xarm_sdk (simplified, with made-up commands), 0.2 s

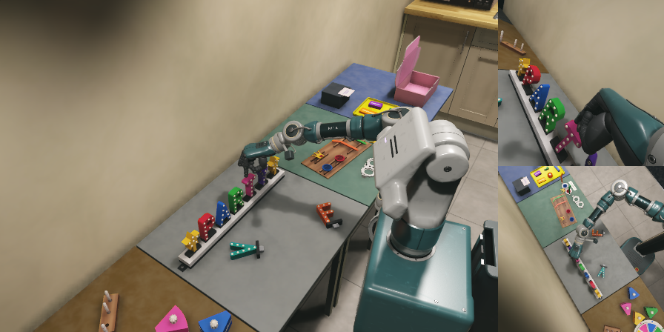R 549 -434 148, 29 20 -94, 89 30 34, 0, tips 21 44 80, 17 47 124, 6 44 75, -10 40 66, -23 38 60. Base. Camera 125 501 1045, 31 -70 -64, -93 -38 -4
arm.set_servo_cartesian([548.9, -433.7, 148.2, 160.2, -5.2, 110.6])
arm.set_gripper_position(0)
arm.move_thumb(21.1, 44.2, 80.1)
arm.move_index(17.3, 47.1, 124.3)
arm.move_middle(6.2, 43.6, 74.6)
arm.move_ring(-10.2, 39.7, 66.1)
arm.move_little(-22.6, 38.4, 59.6)
base.move(0.0, 0.0, 0.0)

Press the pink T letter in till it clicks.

arm.set_servo_cartesian([545.7, -447.2, 138.0, 160.7, -5.1, 109.6])
arm.move_thumb(20.9, 44.3, 80.4)
arm.move_index(16.8, 48.0, 124.9)
arm.move_middle(6.3, 43.6, 75.0)
arm.move_ring(-10.2, 39.7, 66.0)
arm.move_little(-22.6, 38.4, 59.5)
base.move(0.1, 0.0, 0.0)
